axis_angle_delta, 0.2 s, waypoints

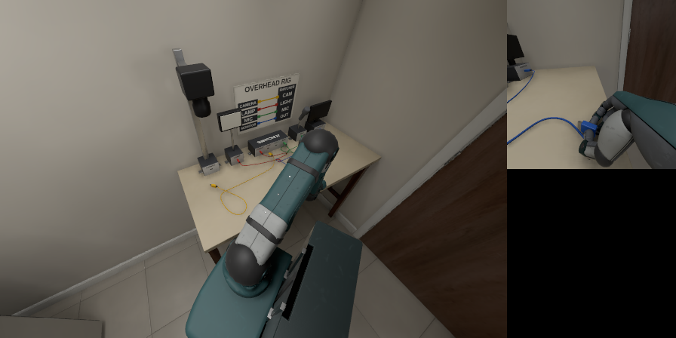R 6 -596 865, 43 -54 -72, -78 -62 0, 2, tips 18 34 107, 18 59 108, 6 43 74. Base. Head -59 47. Camera -19 104 1629, 36 -59 -73, -86 -52 0

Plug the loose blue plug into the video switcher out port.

position: 0.0 0.0 0.0; rotation: -0.16 -0.59 0.79 0.1; gripper: 0.1; thumb: 0.0 0.1 0.0; index: 0.0 -0.5 -0.1; middle: 0.0 0.0 0.0
base: 0.0 0.0 0.0
